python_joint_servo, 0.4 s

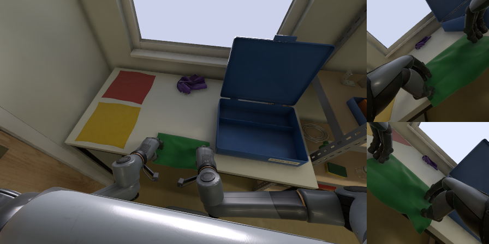R joints 31 41 -97 116 -26 -79 105, 374 -16 825, 23 2 -97, 97 10 23, 25, tips 17 26 124, 25 67 124, 6 67 125, -14 67 121. L joints -24 49 -42 122 -33 -39 73, 375 172 824, 21 -8 -97, -97 10 -22, 24, tips 17 -26 124, 25 -67 124, 6 -67 125, -14 -67 121. Torso joints 733. Base. Head 10 56. Camera 119 12 1476, 55 10 -83, 17 -99 0
right.servo_j([0.540, 0.724, -1.695, 2.028, -0.450, -1.383, 1.833])
right.gripper.move(0.025)
right.move_thumb(0.017, 0.026, 0.124)
right.move_index(0.025, 0.067, 0.124)
right.move_middle(0.006, 0.067, 0.125)
right.move_ring(-0.014, 0.067, 0.121)
left.servo_j([-0.415, 0.854, -0.738, 2.135, -0.567, -0.681, 1.273])
left.gripper.move(0.024)
left.move_thumb(0.017, -0.026, 0.124)
left.move_index(0.025, -0.067, 0.124)
left.move_middle(0.006, -0.067, 0.125)
left.move_ring(-0.014, -0.067, 0.121)
torso.move(0.733)
base.move(0.000, 0.000, 0.000)
head.move(0.173, 0.978)

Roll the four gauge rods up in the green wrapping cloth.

right.servo_j([0.581, 0.732, -1.658, 2.054, -0.265, -1.337, 1.764])
right.move_middle(0.006, 0.067, 0.124)
left.servo_j([-0.275, 0.916, -0.805, 2.180, -0.294, -0.825, 1.157])
left.gripper.move(0.025)
left.move_middle(0.006, -0.067, 0.124)
left.move_ring(-0.015, -0.067, 0.121)
